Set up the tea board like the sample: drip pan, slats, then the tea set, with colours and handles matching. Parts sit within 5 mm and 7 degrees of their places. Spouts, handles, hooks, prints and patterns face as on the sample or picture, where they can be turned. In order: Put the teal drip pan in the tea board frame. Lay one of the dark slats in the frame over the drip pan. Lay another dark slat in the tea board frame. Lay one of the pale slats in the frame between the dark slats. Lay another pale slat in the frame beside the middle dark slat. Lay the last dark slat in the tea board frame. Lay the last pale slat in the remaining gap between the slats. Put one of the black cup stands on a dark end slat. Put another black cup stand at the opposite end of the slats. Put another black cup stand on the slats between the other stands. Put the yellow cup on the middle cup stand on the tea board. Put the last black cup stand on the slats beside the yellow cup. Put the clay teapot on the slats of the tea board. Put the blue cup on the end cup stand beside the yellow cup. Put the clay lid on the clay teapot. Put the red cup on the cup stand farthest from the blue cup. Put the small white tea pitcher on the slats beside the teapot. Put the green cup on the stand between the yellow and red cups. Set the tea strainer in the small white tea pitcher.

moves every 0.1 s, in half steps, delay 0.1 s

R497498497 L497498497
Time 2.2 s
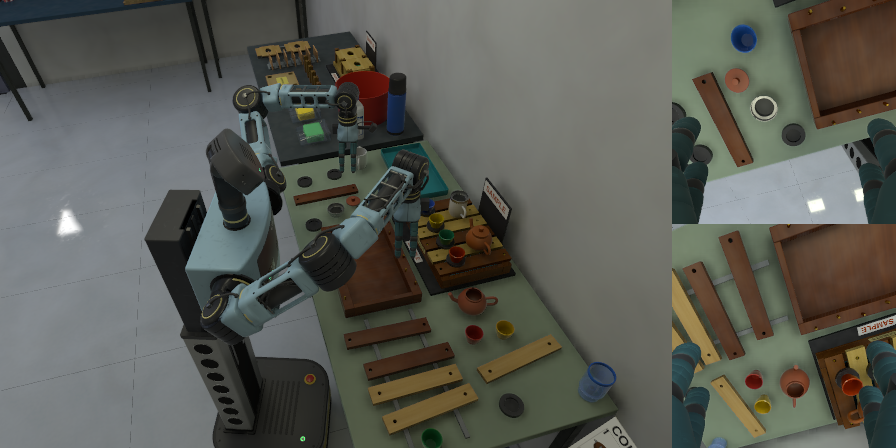C544 R535722466500600500508500600112t519434631i519566631m481566631r481434631e486681408 L501733570500600500492500400112t519566631i519434631m481434631r481566631e425686579

B501503500
B503511501
L499500501 B506522503
B508533504
B511542505
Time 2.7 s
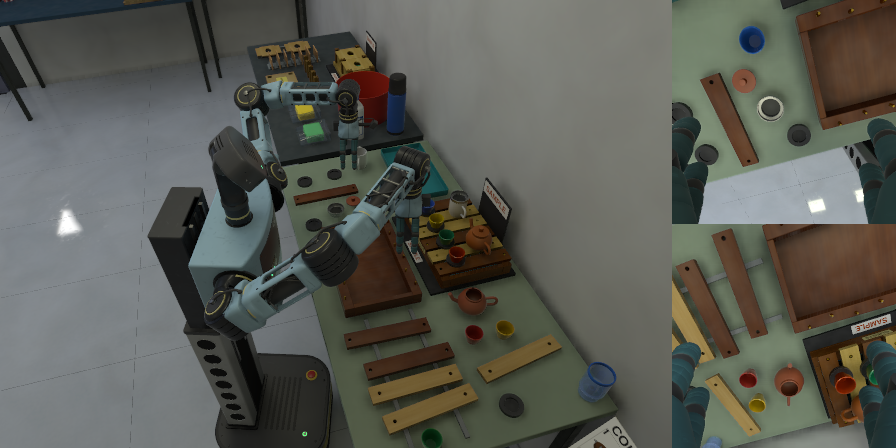C544 R537721472500600500507500600112t519434631i519566631m481566631r481434631e488681413 L502732576500600500492500400112t519566631i519434631m481434631r481566631e427686584

B513548506
B513552507
B513553506
B513551506
B513548506
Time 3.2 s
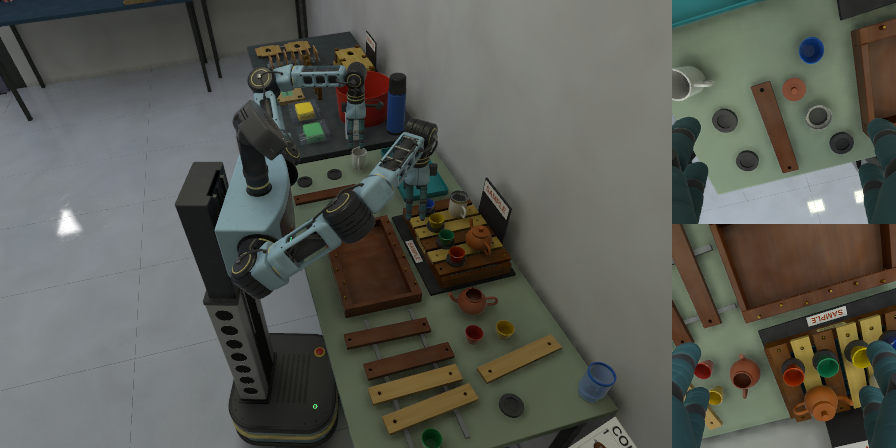C544 R546722503500600500505500600112t519434631i519566631m481566631r481434631e498681441 L509733606499600500495500400112t519566631i519434631m481434631r481566631e432686610

B511542505
R497500494 B509534504
B506524503
B503514502
hold
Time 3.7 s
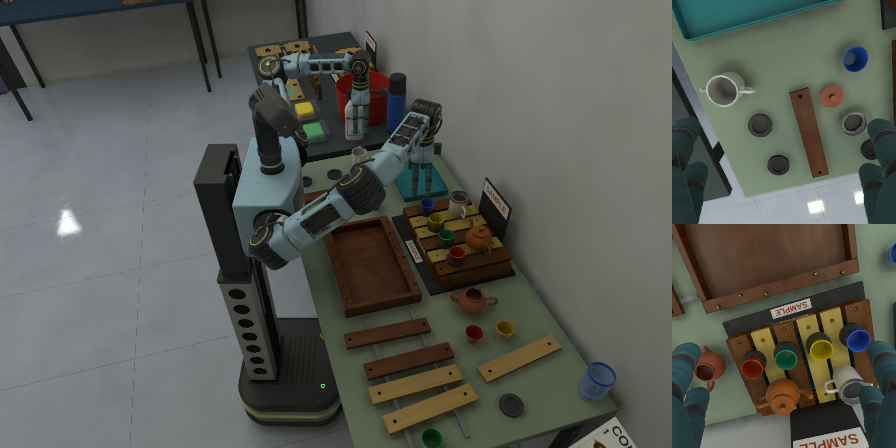C544 R552722524500600499503501600112t519434631i519566631m481566631r481434631e506680462 L513734626499600499496499400112t519566631i519434631m481434631r481566631e437686631

hold
hold
hold
hold
hold
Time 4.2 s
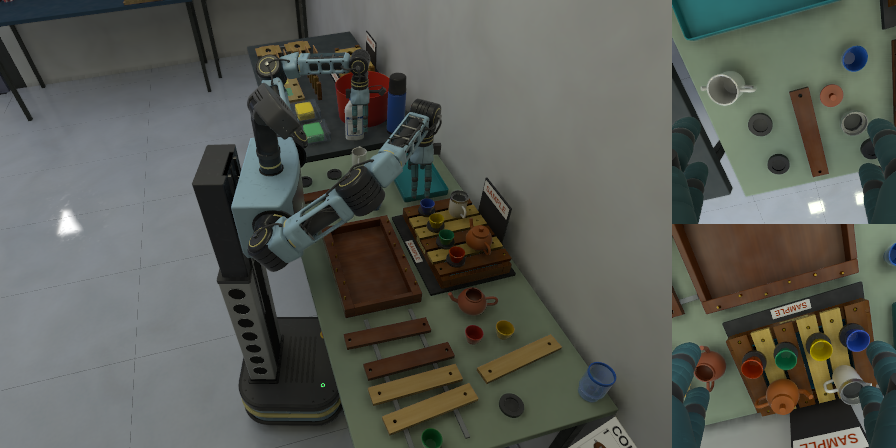C544 R552722523500600500503500600112t519434631i519566631m481566631r481434631e506681463 L513733626499600500496500400112t519566631i519434631m481434631r481566631e437686632

hold
hold
hold
L503502503499494499500
L515510516493480495500e509522513
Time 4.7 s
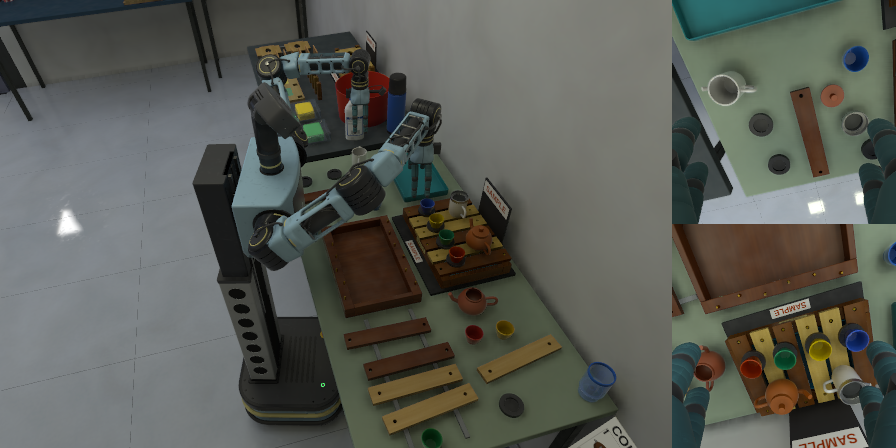C544 R552722524500600500503500600112t519434631i519566631m481566631r481434631e506681464 L513733626500600500497500400112t519566631i519434631m481434631r481566631e437686632

L532524535486458491500e520544525
L556544555479434489500e534572537
L576572569473412492500e553596543
L594604571470394497500e576612542
L610632562471382507500e599616531
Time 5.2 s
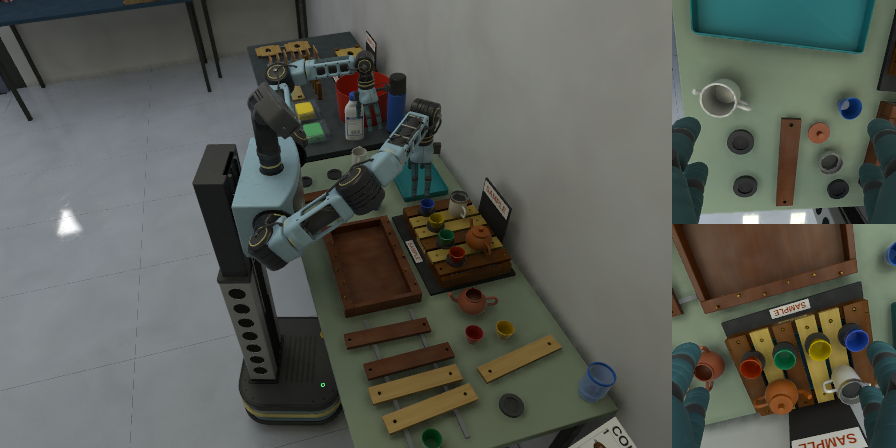C544 R551722524500600500503500600112t519434631i519566631m481566631r481434631e506681464 L523742636508599487537485408112t519566631i519434631m481434631r481566631e442697637

L623654542477376519500e621612514
L629662520486378526500e639604495
L628656497499384531500e647590477
L620634483510396529500e642566460
L610600478522410524500e633536449
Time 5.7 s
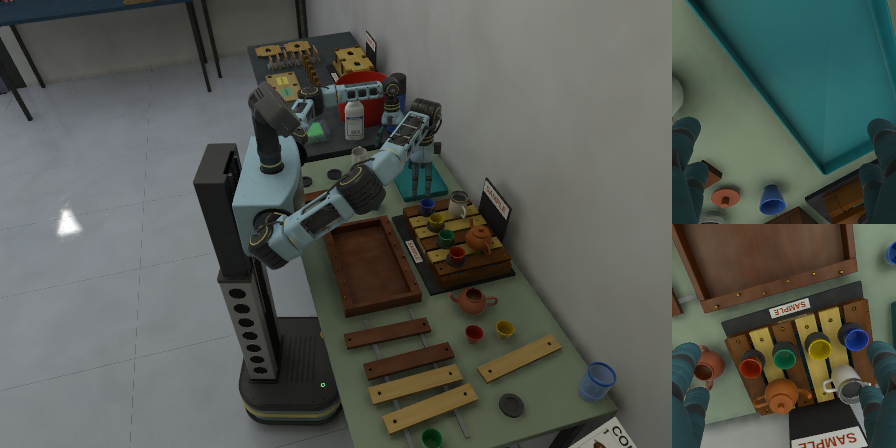C544 R552722524500600500503500600112t519434631i519566631m481566631r481434631e506680463 L549775643506598480596489473112t519566631i519434631m481434631r481566631e467720640

L594566479529424517500e616520446
L573538485529442511500e587506450
L550520490524460505500
L527506494514478501500
L510500496507490499500
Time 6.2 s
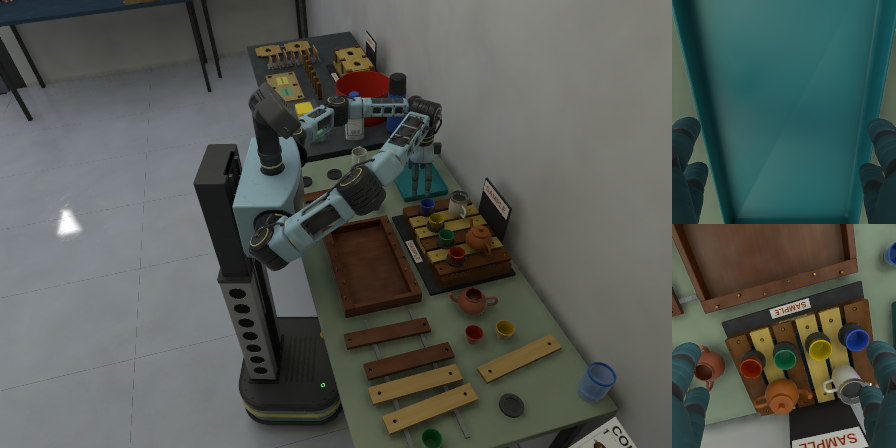C544 R552722524500600500503500600112t519434631i519566631m481566631r481434631e506681463 L567787640499600498598501518112t519566631i519434631m481434631r481566631e490725630

hold
hold
L499498499501500499500
hold
L499500496
L495508491
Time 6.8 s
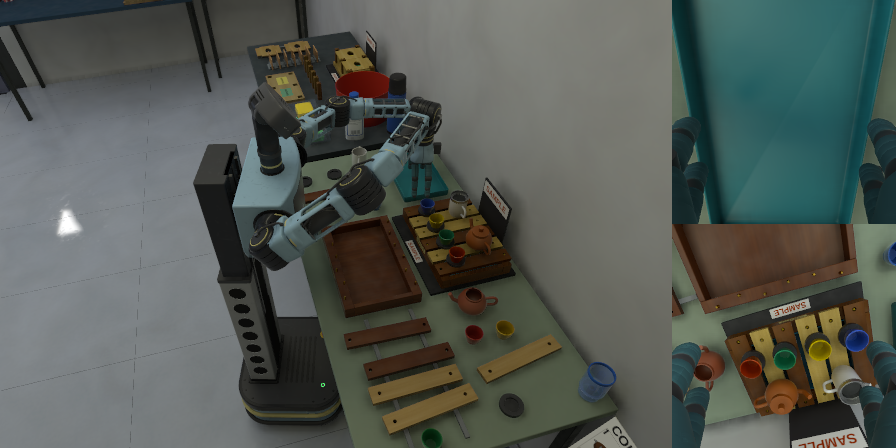C544 R552722524500600500503500600112t519434631i519566631m481566631r481434631e506681464 L568788640500600500598500521112t519566631i519434631m481434631r481566631e491725629

L494520487
L495542488
L496562490501500499500
L497568494
L497564497
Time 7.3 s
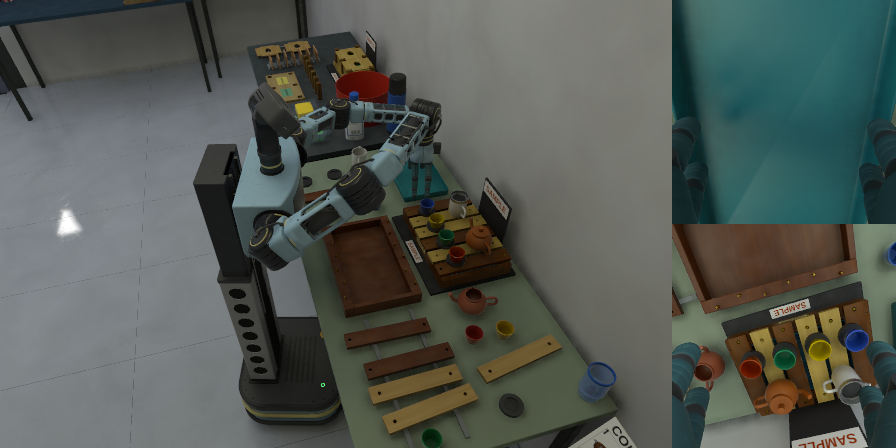C544 R552722524500600500503500600112t519434631i519566631m481566631r481434631e506681464 L567796638500600500598500521112t519566631i519434631m481434631r481566631e491727629

L497546500
L499530499
L497514500
hold
L497500497
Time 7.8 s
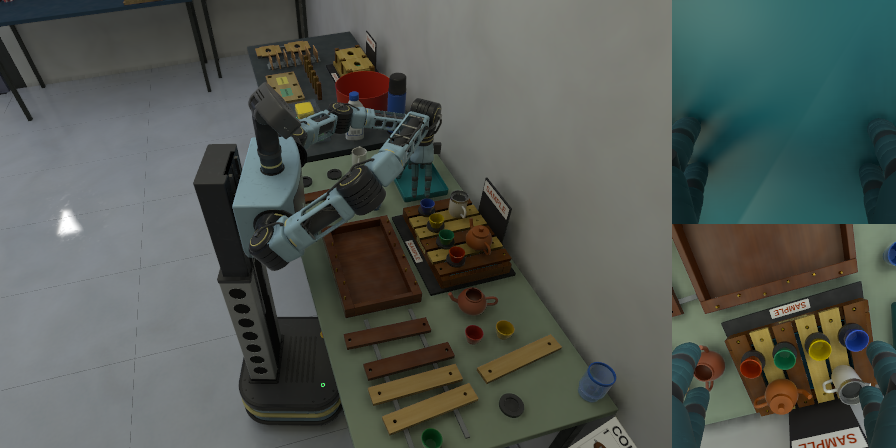C544 R552722524500600500503500600112t519434631i519566631m481566631r481434631e506681463 L567804638500600500598500521112t519566631i519434631m481434631r481566631e493731627

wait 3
Lt500502499i500498499m500498499r500502499
Lt500510495i500490495m500490495r500510495
Lt500520489i500480489m500480489r500520489
Lt500524484i500475484m500475484r500525484
Lt500519486i500479485m500479485r500521485
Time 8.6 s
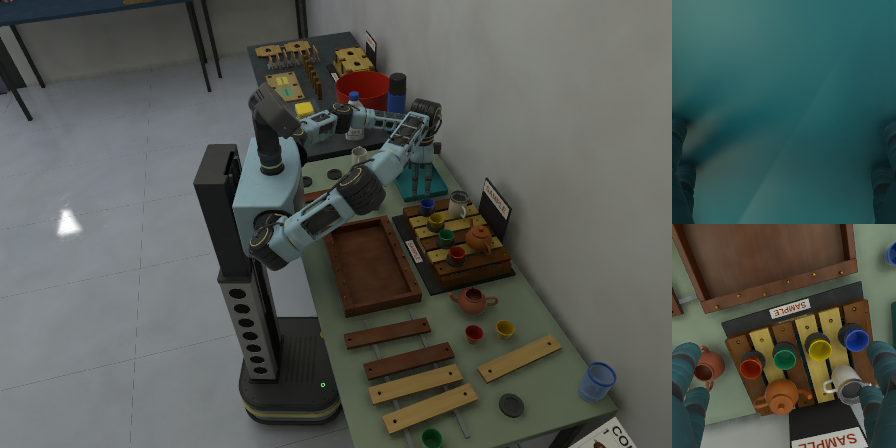C544 R552722524500600500503500600112t519434631i519566631m481566631r481434631e506681464 L567804638500600500598500521112t519579625i519422625m481422625r481578625e493731627

Lt500515488
Lt500517487i500482485m500482485r500517486
Lt500519484i500479482m500479482r500519483
Rt500501500i500499500m500499500r500501500 Lt500521482i500476479m500476479r500521481
R496504490t500512500i500488500m500488500r500512500 L499490499t500522479i500473475m500473475r500523479
R494512478 L496476498t500524476i500470471m500471471r500525476
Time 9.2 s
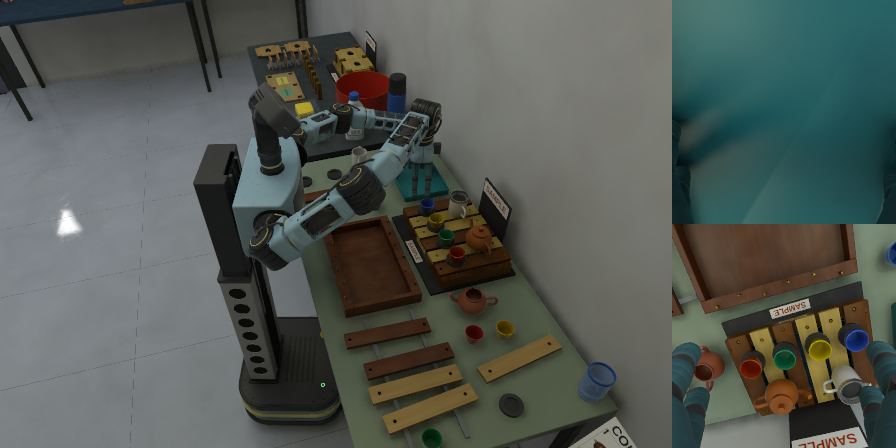C544 R552722524500600500503500600112t519435631i519565631m481565631r481435631e506681463 L567804638500600500598500521112t518581624i519423626m481423626r481581623e493731627

R489528456500498500500t500511500i500489500m500489500r500511500 L496450498t500526473i500468467m500468467r500526473
R485542430500494500500t500510499i500490499m500490499r500510499 L497422497t500527471i500465463m500465463r500527471
R482556406500492500500t500511500i500489500m500489500r500510500e502506401 L497396494500500500500t500528467i500462458m500463458r500528467
R482566392500492500500t500511500i500489500m500489500r500511500e495512391 L495380491t500529466i500461454m500461454r500530465
R481572384500492500500t500503500i500496500m500496500r500505500e488518389 L488376478i500459449m500459449r500531462
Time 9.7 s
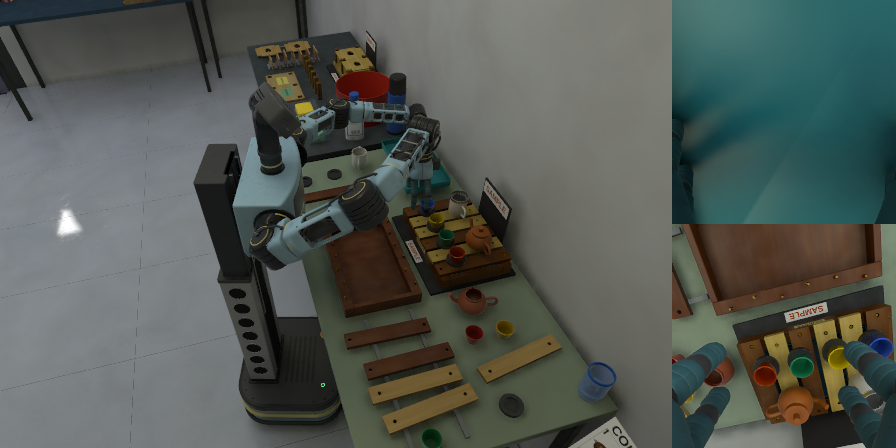C544 R550730512500600500500500600078t519454631i519548631m481548631r481452631e506681450 L567791638500600501598500521112t518583623i519424627m481424627r481582623e491727629

R480574383500490500500t500511499i500483499m500483499r500517499e484526390 L478382458t500529466i500458447m500458448r500532460
R477574383499490501500t500502500i500497500m500497500r500503500e478530396 L468404432i500458446m500458447r500533457
R477574383499490501500t500512499i500483499m500483499r500516499e475534401 L456432407i500458445m500458446r500534454
R478576384500490503500t500497500i500504500m500504500r500496500e469538407 L450460389t500530465m500459446r500536451
R480576383500490500500e463540412 L446482379t500531464r500536450
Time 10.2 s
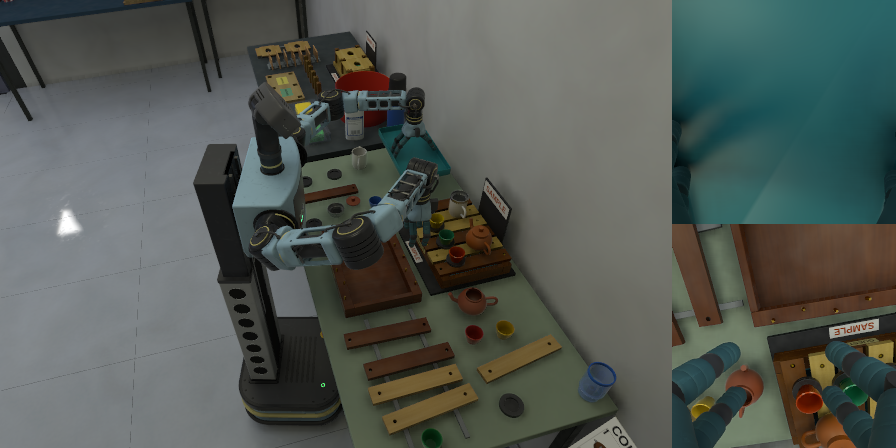C544 R546746487500600500493500600054t519464631i519534631m481534631r481465631e502686426 L562771626501600501598499521112t518582623i519423626m481423625r481582623e486721633

R480576383500490500500e457544415 L443494376t500531463r500536449
R480574383500490500500e453544421 L442498374t500531463r500536449
R480574383499490501500e450546427 L442498374497500503500t500531462
R480574383499490501500e446546432 L442500374t500531461
R480574383499490501500e443548438 L443500376
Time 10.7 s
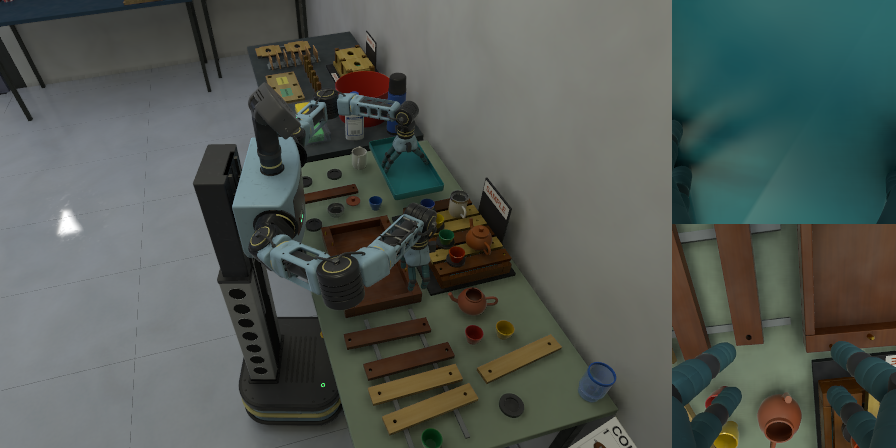C544 R543762462500600501486499599065t519459631i519541631m481541631r481459631e492695407 L551769600501600501598499522112t518583623i519424626m481424626r481583622e482721635

R480576386499492499500e440548444 L443500376
R480578386499492499500 L443500376
R480578386499490499500e441556456 L443500376
R481578393e445554464 L443500376
R482578400497492500500 L443500376
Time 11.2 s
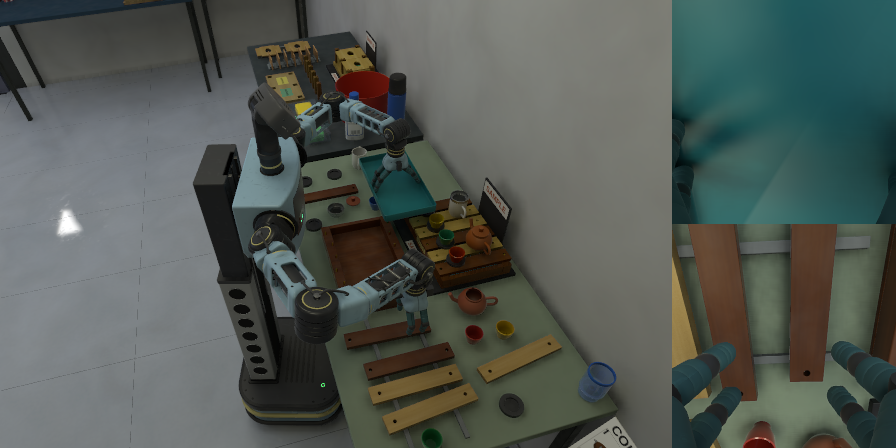C544 R539779438500600501478499598065t519459631i519541631m481541631r481459631e479706394 L540770574501600501598499522112t518584622i519425626m481425626r481584621e488722632

R487566420 L443500376
R488552443 L442500377e569504439
R494532467499498499500e489522494 L442500377
L443500379
R497504494 L443500379t501530461
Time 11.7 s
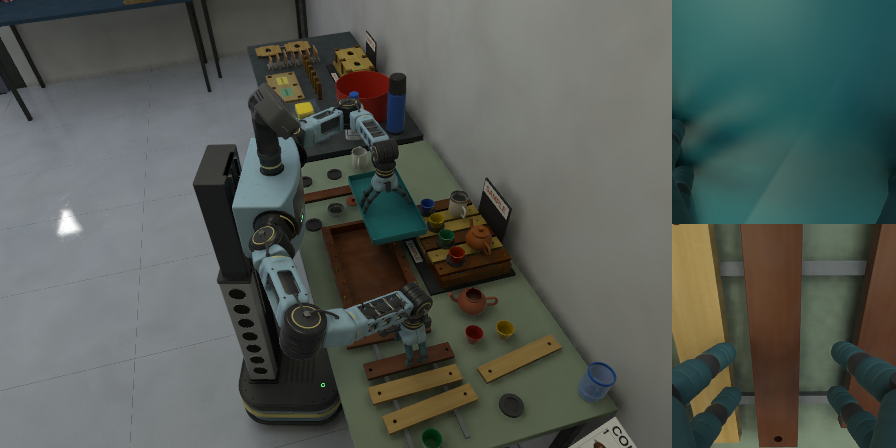C544 R537791424500600500475500597065t519459631i519541631m481541631r481459631e472714390 L528770548501600501598499522112t518584622i519425626m481425626r481584621e501723621

R497500500500500500500 L443504379
L443518381
L447538386
L453560402497502503500
L462574423
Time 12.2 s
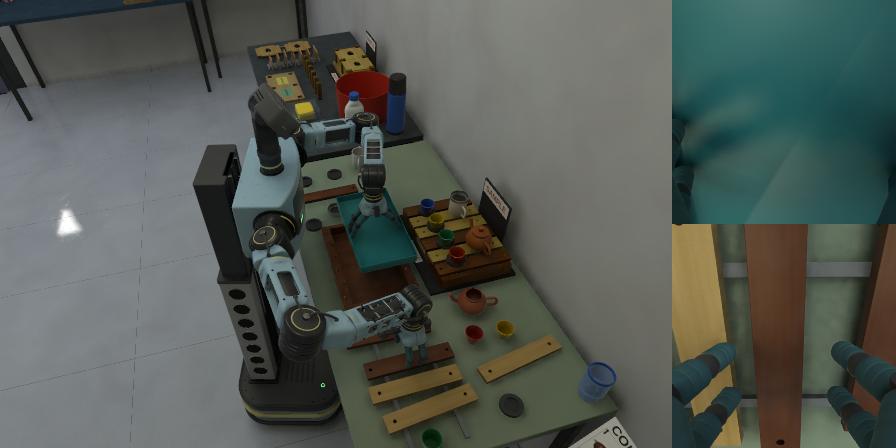C544 R537792423500600500475500597065t519459631i519541631m481541631r481459631e471715390 L518774523500600501598499522112t518584622i519425626m481425626r481584621e515726601

L471572448
L480560469499500501500
L488538484
L495520494
hold
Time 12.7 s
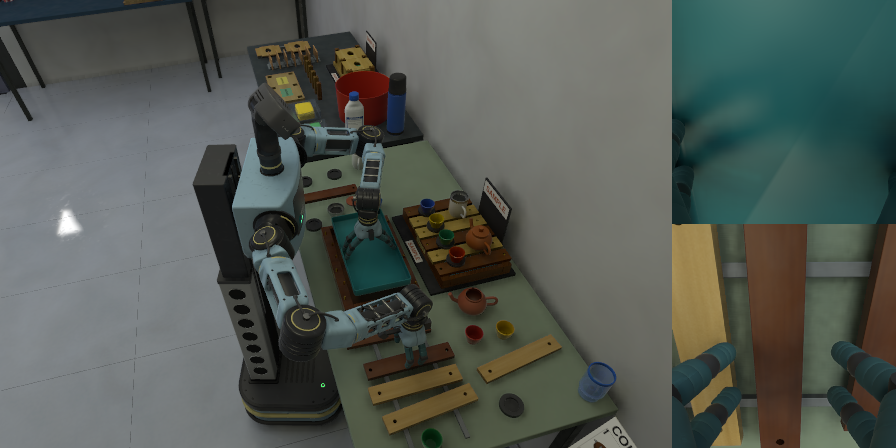C544 R537792423500600500475500597065t519459631i519541631m481541631r481459631e471715390 L513787514499600501598501522112t518584622i519425626m481425626r481584621e518733590

L497500500
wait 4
R497496503
hold
R497496503
hold
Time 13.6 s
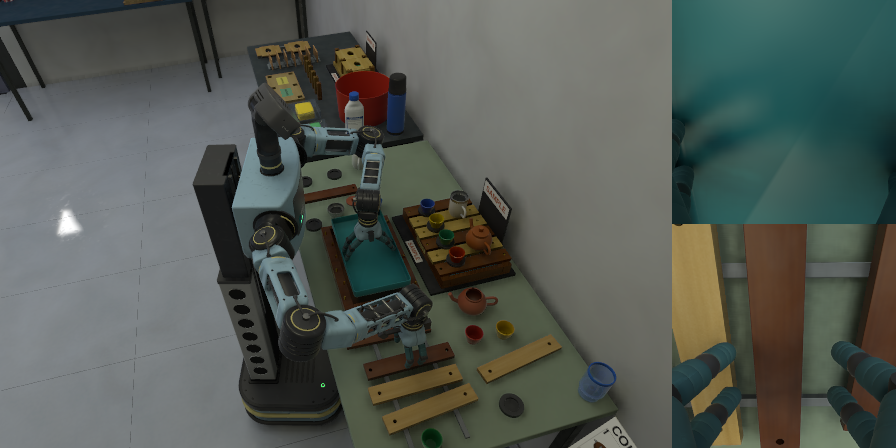C544 R537791423500600501475500597065t519459631i519541631m481541631r481459631e471715390 L513787513499600501598501522112t518584622i519425626m481425626r481584621e518733590

hold
R497498503
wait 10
R500512503 L494502503
R501526504 L491508505499500499500
R500540503 L491516505
R500544503 L494522505
R499542501 L497528503
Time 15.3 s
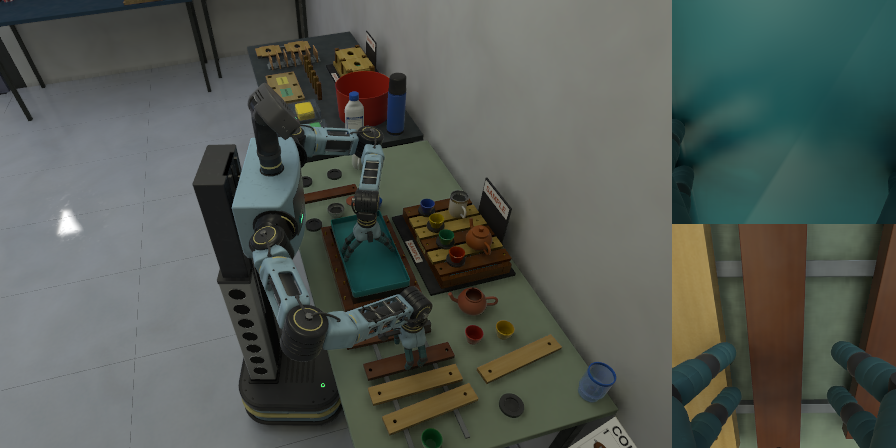C544 R537795424500600501475499597065t519459631i519541631m481541631r481459631e472715390 L512789514499600500598501521112t518584622i519425626m481425626r481584621e517734590

R499534501 L499532501
R499520501 L499534501
R499508501 L497536503
L500536503
L500534503
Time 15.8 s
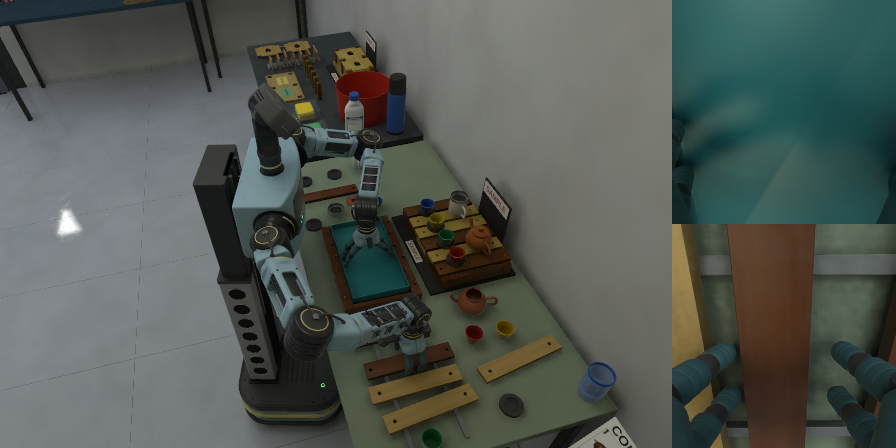C544 R537802424500600501475500597065t519459631i519541631m481541631r481459631e474717391 L512796514499600500598501521112t518584622i519425626m481425626r481584621e516737590

L500526503
L500518503
R497498503
hold
hold
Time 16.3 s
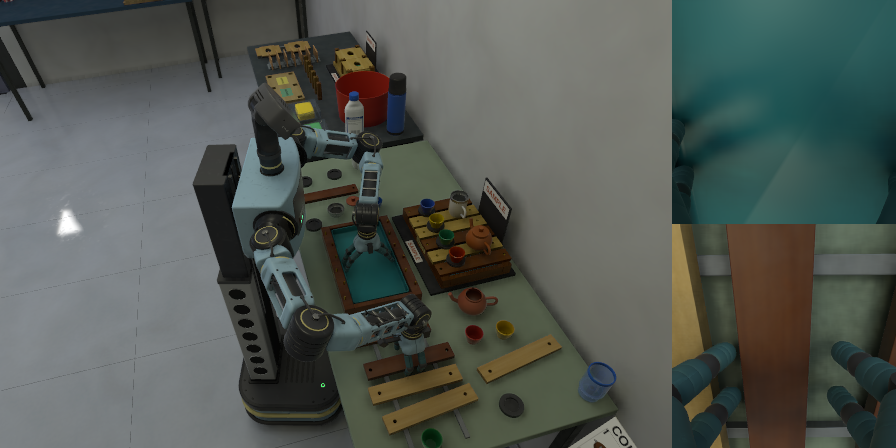C544 R537802424500600501475500597065t519459631i519541631m481541631r481459631e474717391 L513802514499600500598501522112t518584622i519425626m481425626r481584621e516740590

L497500503
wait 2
Lt500510492i500482488m500482488r500510493
Lt500503497i500488493m500488493r500503498
Lt500493504i500498500m500498500r500493505
L499498501500498497500t500487507i500507504m500507504r500486508
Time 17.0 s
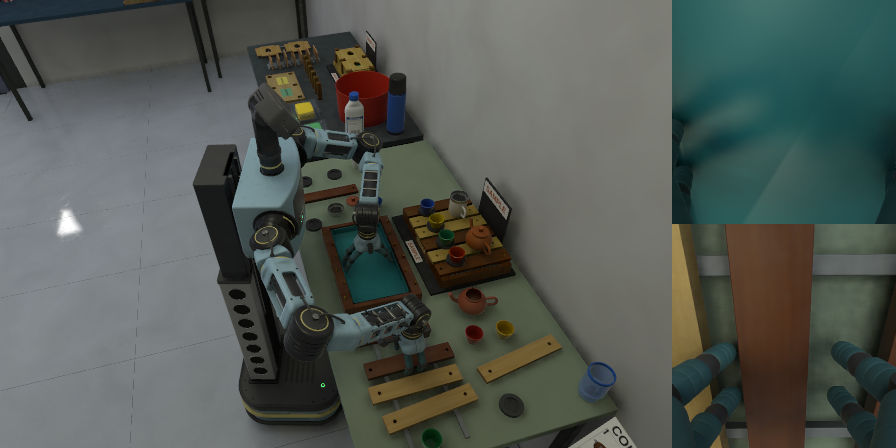C544 R537802424500600501475500597065t519459631i519541631m481541631r481459631e474717391 L513802514499600500598501521112t518582623i519424626m481424626r481582623e516740590

Lt500485508i500511505m500511505r500485508
hold
hold
Lr500497501
hold
Rt500512500i500488500m500488500r500512500 L498494504t500499500r500498500
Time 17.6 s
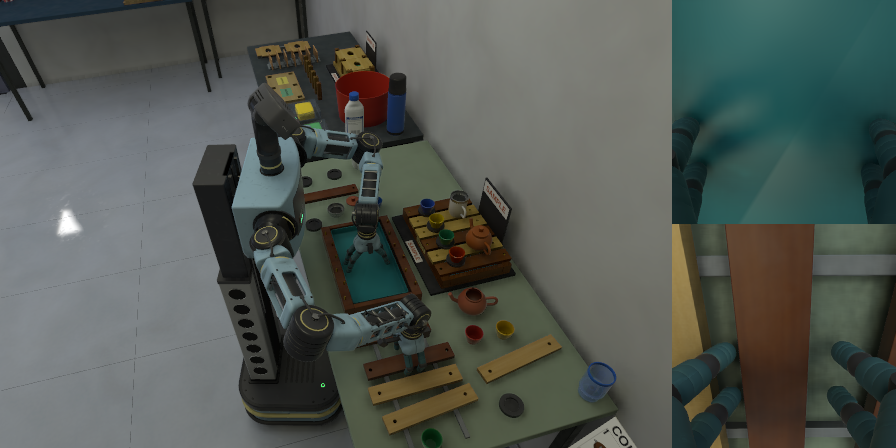C544 R537802424500600501475500597065t519459631i519541631m481541631r481459631e474717391 L513802514500600500597500522112t518567631i519433631m481433631r481567631e516740590

R499500501 L498482507
Rt500512500i500488500m500488500r500512500 L499462514
Rt500501500i500498500m500498500r500502500 L502436523
Rt500504499i500493498m500494498r500507498 L503412530r500501500e504454529
Rt500507498i500487497m500488497r500512497 L504396537e503444536
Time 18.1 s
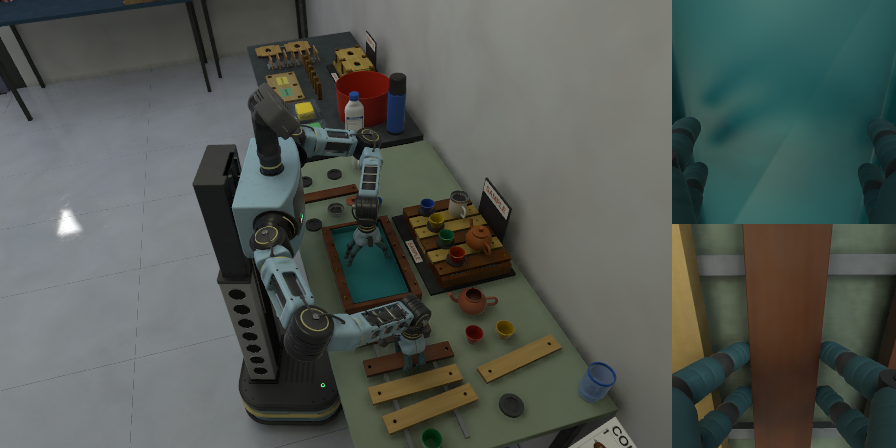C544 R537802424500600501475499597046t519469631i519532632m481531631r481469631e474717391 L513794516500600500597500522112t518566631i519434631m481434631r481565631e516737592

Rt500510498i500484496m500485496r500516496 L505390547
Rm500486497 L507390561
R497492506i500486497r500514497 L511402577
R497482511 L514420595
R493464522 L516444610
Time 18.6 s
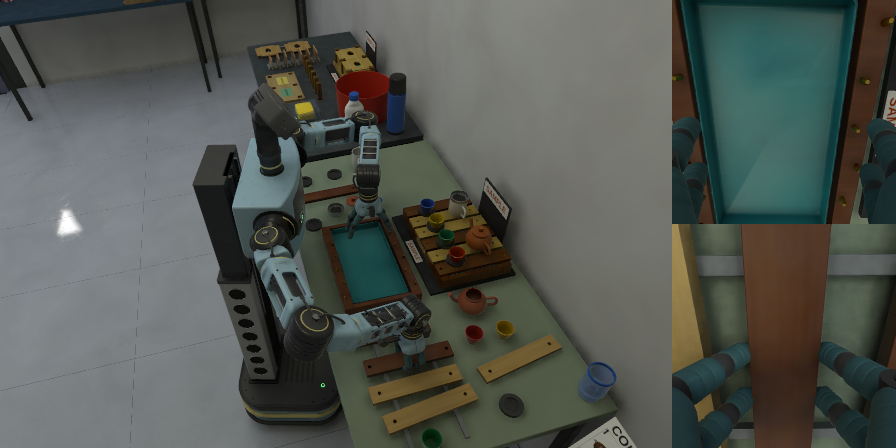C544 R537802424500600501475499597042t519471630i519530631m481529631r481470631e474717391 L515772528500600500597500522112t518566631i519434631m481434631r481566631e514726603

R487444536 L519466621
R482432557e503476503 L519484621
R477428575499502501500e514476506 L517494614
R473436592e528476513 L514498595
R468450605e539480519 L509500573
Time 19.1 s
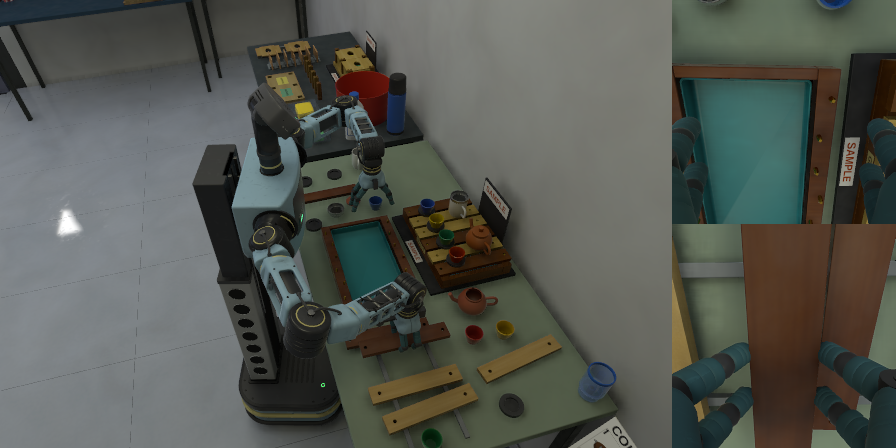C544 R534790434500600500476500597042t519471630i519530631m481529631r481470631e474714391 L519766552500600500598500522112t518566631i519434631m481434631r481566631e499722624

R467466612500502500500e546478523 L506500546501500499500
R465482616 L502500523
R465492619
R463498620503502500500
R465504616
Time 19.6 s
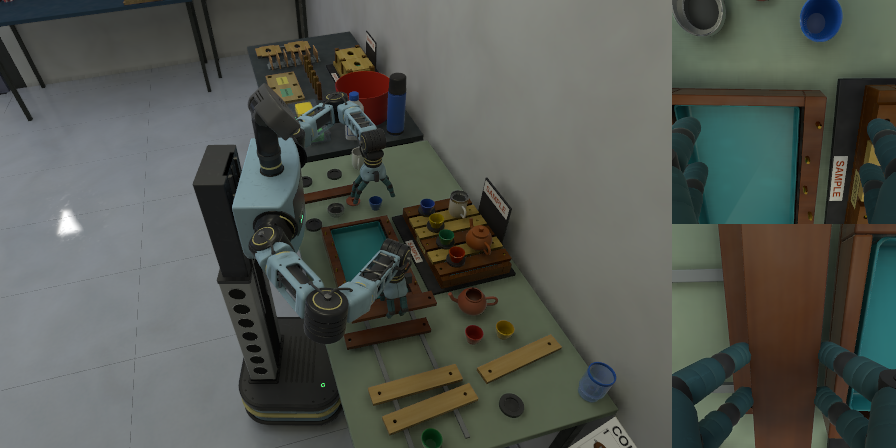C544 R528784458501600499477501597042t519471630i519530631m481529631r481470631e484710397 L520766560500600500598500522112t518566631i519434631m481434631r481566631e491721630

R467510606503502500500
R473514587e560492554
R480518561e545498543
R487516536
R492510518
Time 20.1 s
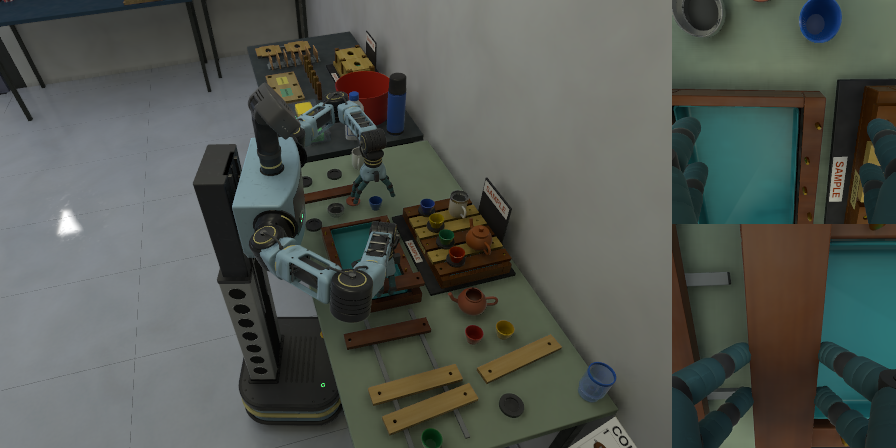C544 R522787477501600499478501598042t519471630i519530631m481529631r481470631e498708408 L521766560500600500598500522112t518566631i519434631m481434631r481566631e491721630

hold
hold
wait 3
R497500497
R499500496 L497498500
hold
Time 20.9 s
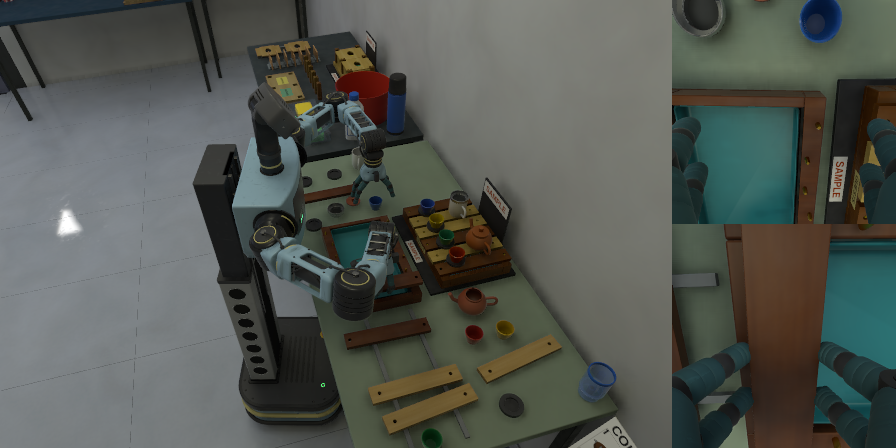C544 R521788479500600500478500598042t519471630i519530631m481529631r481470631e499709409 L521766560500600500598500522112t518566631i519434631m481434631r481566631e491721630

hold
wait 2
R497502500
R497506497499498501500
R497510497
R499512499
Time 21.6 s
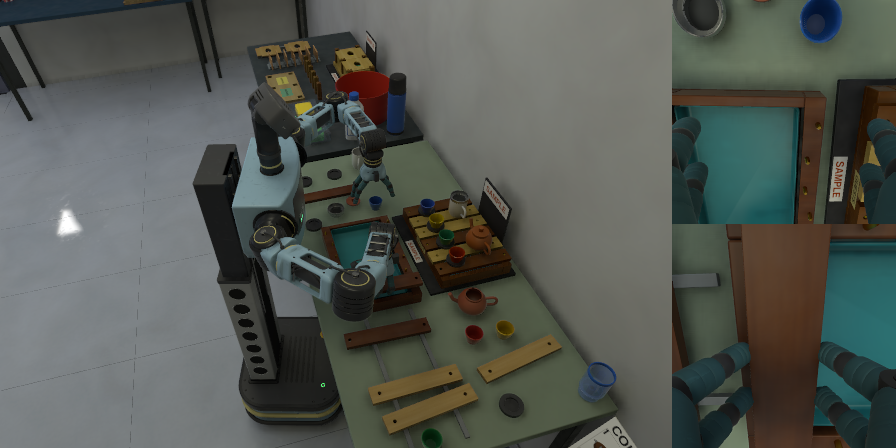C544 R522789478500600500478500597042t519471630i519530631m481529631r481470631e499709409 L520766560500600500598500522112t518566631i519434631m481434631r481566631e491721630

R497512500500498500500
R497512500
R497510500
R497510500
R497510500
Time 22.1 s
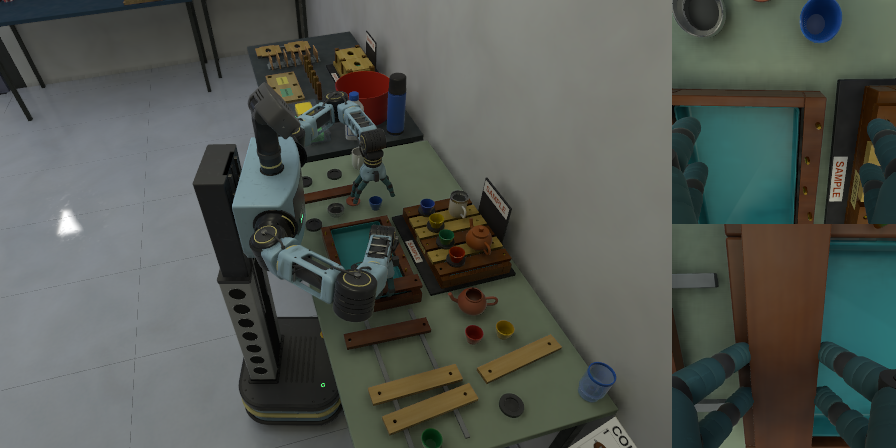C544 R521791478500600500477500597042t519471630i519530631m481529631r481470631e500710410 L520766560500600500598500522112t518566631i519434631m481434631r481566631e491721630

R497510500
hold
hold
R499500499
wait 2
R499500501t500504499i500493499m500493499r500507499
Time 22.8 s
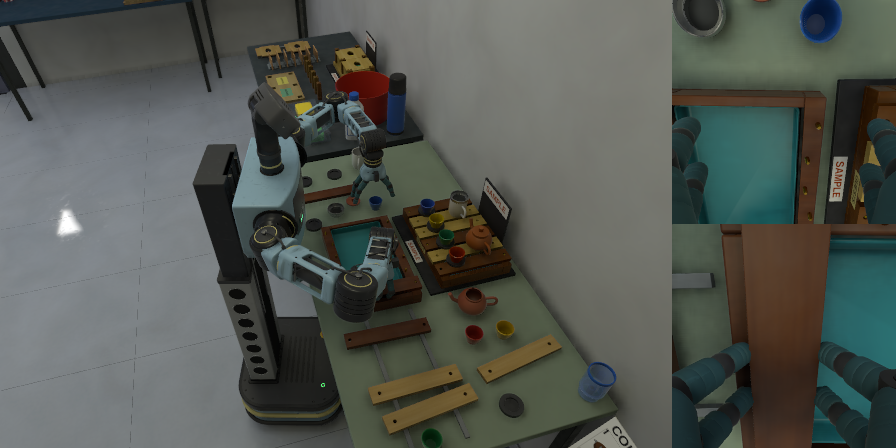C544 R521793478500600500477500597042t519471630i519530631m481529631r481470631e500711410 L520766560500600500598500522112t518566631i519434631m481434631r481566631e491721630

R499502501t500501500i500500499m500500501r500499500
Rt500498500i500502500m500502500r500498500
Rt500496500i500504500m500504500r500496500
R499500499t500490500i500509500m500510499r500491500
R499496499t500490500i500509500r500491500
R497486497t500493500i500507500m500507500r500493500
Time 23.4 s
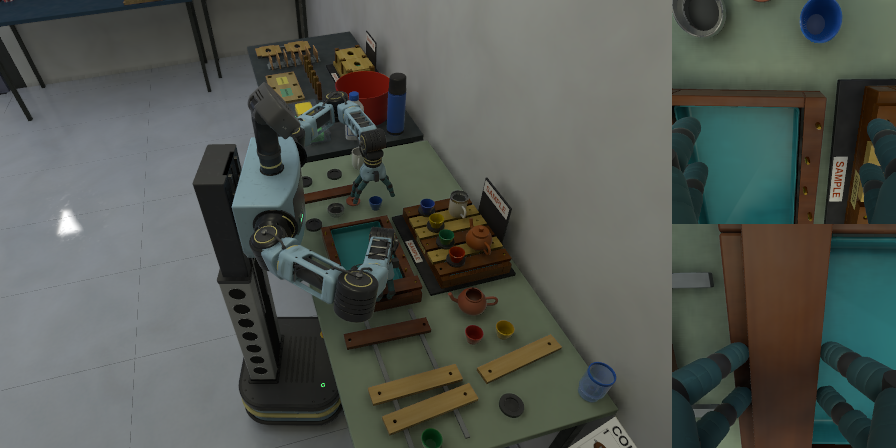C544 R522793478500600500477500597051t519467630i519534631m481533631r481466631e500711410 L520766560500600500598500522112t518566631i519434631m481434631r481566631e491721630

R497474494i500503500r500497500
R499458482
R500448462
R505456431500502500500
R506472405
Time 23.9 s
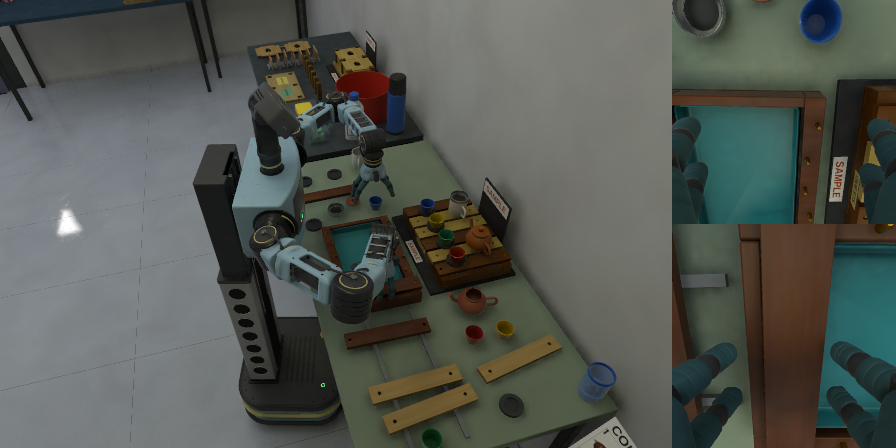C544 R522787476500600500477500597064t519460630i519540631m481540631r481460631e497709407 L520766560500600500598500522112t518566631i519434631m481434631r481566631e491721630

R506490388500504500500e412508434
R505504384e412514442
R505518393499504501500e424518456
R503530411 L497500500
R503534438497502500500
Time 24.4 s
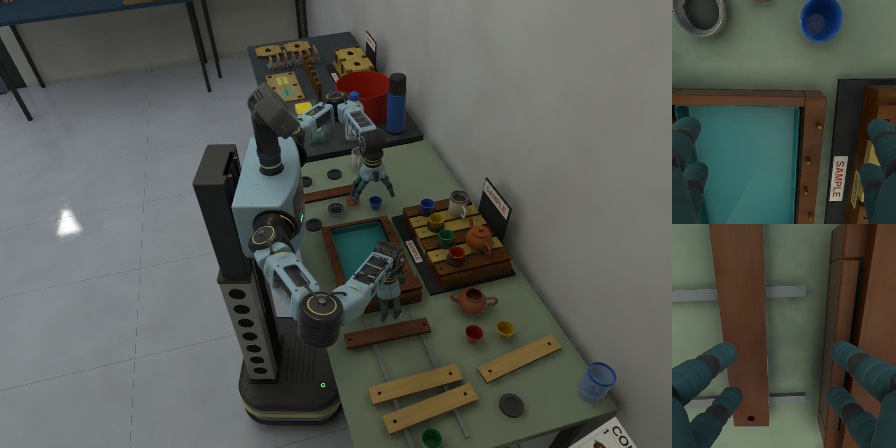C544 R523785454500600501479499598064t519460630i519540631m481540631r481460631e479711394 L520766560500600500598500522112t518566631i519434631m481434631r481566631e491721630

R502532463
R501520483499502499500
R499510493
hold
hold
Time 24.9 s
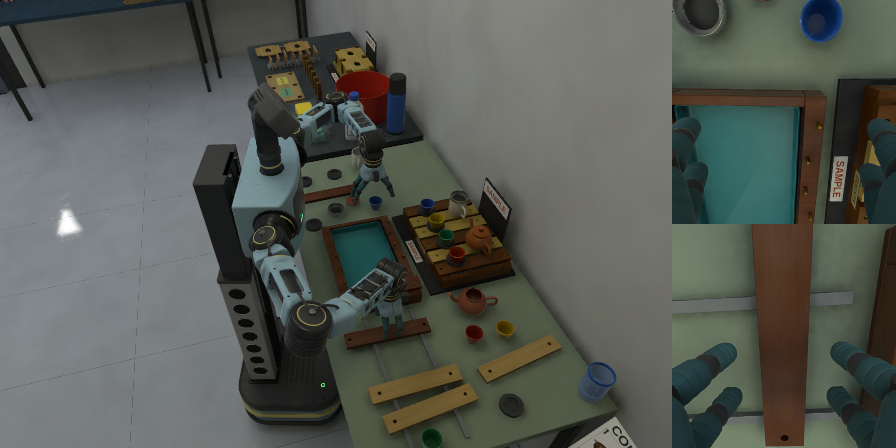C544 R524791445500600500480500598064t519460630i519540631m481540631r481460631e474714391 L520766560500600500597500522112t518566631i519434631m481434631r481566631e491721630

hold
R499512501t500501500i500499500m500499500r500501500
R499526501t500505500i500493500m500493500r500507500
R499544501t500501500i500499500m500499500r500501500
R499554501t500505500i500493500m500493500r500507500
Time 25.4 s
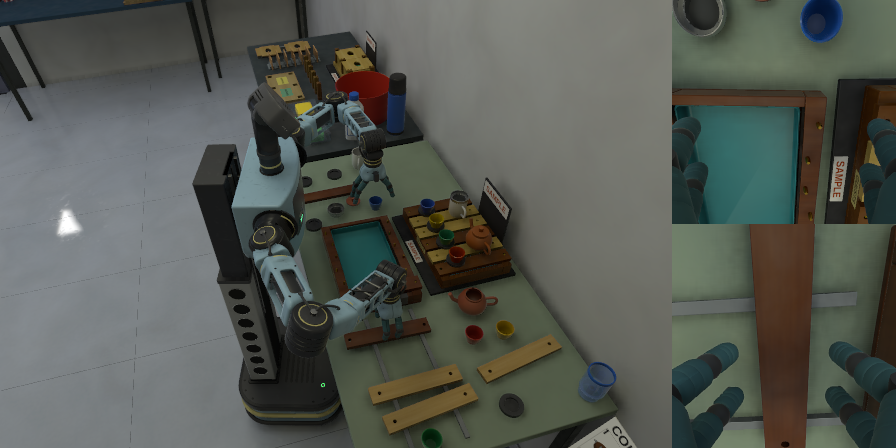C544 R524793445500600500480500598059t519462631i519538631m481538631r481463631e475714391 L520766560500600500598500522112t518566631i519434631m481434631r481566631e491721630

R499550501t500499500i500501500m500501500r500498500
R497538500
R497520500i500503500r500497500
hold
hold
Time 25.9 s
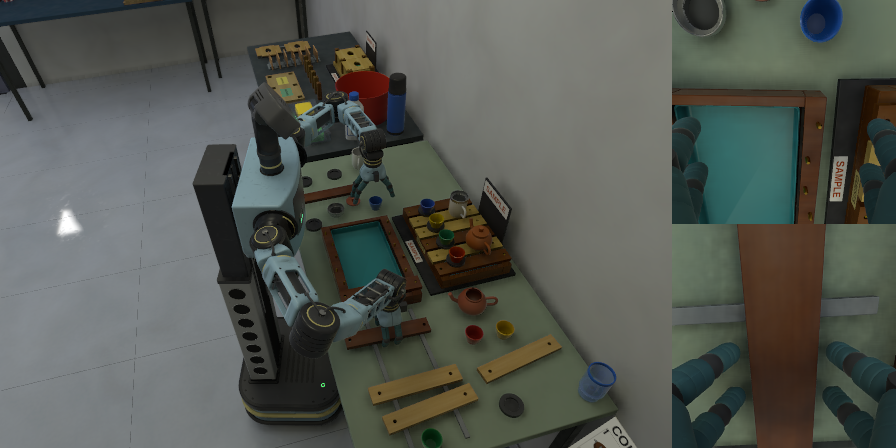C544 R524802445500600500480500598059t519462631i519537631m481537631r481462631e477717393 L520766560500600500598500522112t518566631i519434631m481434631r481566631e491721630

hold
R497500500t500506500i500494500m500494500r500506500
R497502500t500512500i500488500m500488500r500512500
Rt500512500i500488500m500488500r500512500
Rt500501500i500497500m500497500r500503500
Rt500503500i500493499m500493499r500506499
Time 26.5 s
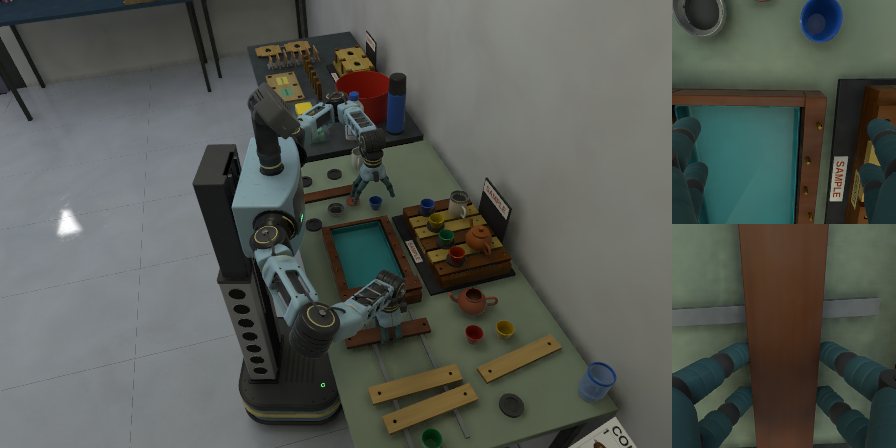C544 R524802445500600500480500598045t519469631i519531631m481531631r481469631e478717393 L520766560500600500598500522112t518566631i519434631m481434631r481566631e491721630

R500498500t500507498i500487497m500487497r500512497
R499484501t500510498i500485496m500485496r500515496
R498466504i500487497
R495438515r500514497e499476501
R494416532m500487497e503472503
R490414563500498500500e528466515
